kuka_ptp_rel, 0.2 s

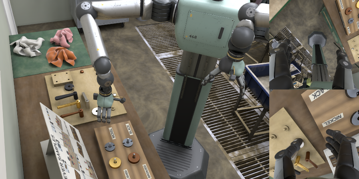R joints 88 68 -114 111 -66 -10 118, 424 -377 100, 1 0 -100, 97 22 1, 67, tips 0 -43 145, 23 42 147, 0 42 147, -23 42 146. L joints 129 33 -96 125 -83 35 -87, 394 116 428, 0 0 -100, 0 -100 0, 126, tips 0 76 145, 23 -74 147, 0 -74 147, -23 -74 147. Torso joints 881. Base. Camera 1307 -10 1160, -71 -18 -68, -31 95 6

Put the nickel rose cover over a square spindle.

R: PTP_REL {A1 -1.46, A2 6.56, A3 -0.73, A4 0.73, A5 1.94, A6 -1.19, A7 -6.24}
R: GRIP(67.6)
L: PTP_REL {A1 -0.01, A2 -0.02, A3 -0.03, A4 -0.05, A5 0.00, A6 -0.01, A7 -0.05}
